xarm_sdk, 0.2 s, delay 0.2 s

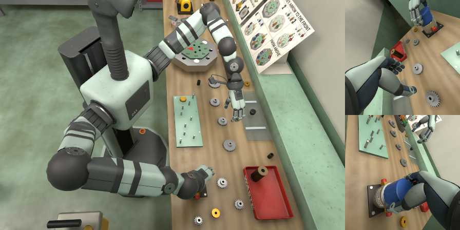R 484 -117 98, 0 -1 -100, 27 96 -1, 71, tips 13 -3 104, 18 81 105, 3 81 105, -11 82 102. L 466 183 151, -1 0 -100, -78 63 0, 56, tips 12 -5 104, 17 -73 105, 3 -74 105, -10 -74 102. Base. Camera 504 -369 845, -28 49 -83, 84 54 4
right.set_servo_cartesian([484.3, -116.5, 97.5, -179.7, 0.2, 164.6])
right.set_gripper_position(753)
right.move_thumb(12.6, -2.8, 104.4)
right.move_index(17.9, 81.0, 105.3)
right.move_middle(2.9, 81.3, 105.4)
right.move_ring(-10.8, 81.5, 102.3)
left.set_servo_cartesian([466.2, 183.0, 150.8, 179.8, -0.5, -128.8])
left.set_gripper_position(591)
left.move_thumb(12.5, -4.9, 104.1)
left.move_index(17.5, -73.3, 105.4)
left.move_middle(3.2, -73.7, 105.4)
left.move_ring(-10.4, -74.1, 102.5)
base.move(0.0, 0.0, 0.0)

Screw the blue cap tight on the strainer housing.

right.set_servo_cartesian([484.3, -118.4, 97.1, -179.8, 0.0, 220.7])
right.set_gripper_position(759)
right.move_thumb(12.4, -2.7, 104.4)
right.move_index(17.9, 81.1, 105.3)
right.move_middle(2.9, 81.0, 105.4)
right.move_ring(-10.8, 81.7, 102.3)
left.set_servo_cartesian([466.5, 183.6, 150.5, 179.8, -0.6, -128.8])
left.set_gripper_position(594)
left.move_thumb(12.5, -4.6, 104.1)
left.move_index(17.4, -73.5, 105.4)
left.move_middle(3.2, -73.9, 105.4)
left.move_ring(-10.4, -74.3, 102.5)
base.move(0.1, 0.1, 0.0)
